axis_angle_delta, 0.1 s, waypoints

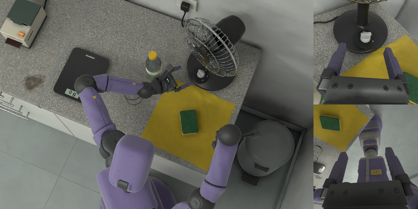R 378 4 1207, 0 0 -100, 0 -100 0, 68. L 391 353 989, 91 11 -39, 11 -99 -1, 68. Camera 103 -212 2708, 8 28 -96, 92 -38 -3

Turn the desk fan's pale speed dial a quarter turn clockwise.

right position: 0.0 0.0 0.0; rotation: 0.55 -0.84 -0.05 0.1
left position: -0.4 -0.1 0.3; rotation: -0.94 -0.33 0.10 0.4
